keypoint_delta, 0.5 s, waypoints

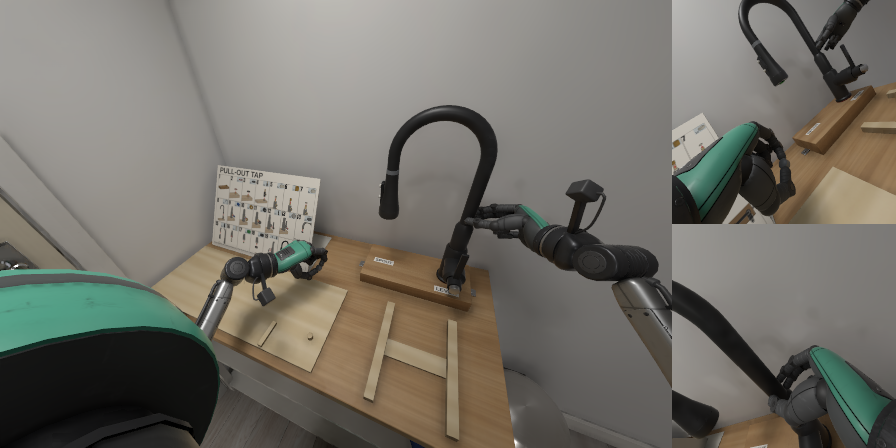R 299 307 418, -68 40 61, 67 -1 75, 19, tips 20 29 124, 22 64 125, 6 62 124, -10 41 61, -22 40 56. L -68 459 429, 48 83 29, -64 56 -52, 3, tips 18 -34 106, 19 -59 108, 6 -45 63, -10 -43 56, -22 -42 51. Base. Head 32 31. Camera 1339, -3 59 81, 100 5 0

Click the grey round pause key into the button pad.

R497501504509500511490500489t501511498i500495499m500497499r500500501l500500499 L526438589608403410594399403t501490496i501509496m500500500r500500500l500500500 B500500500
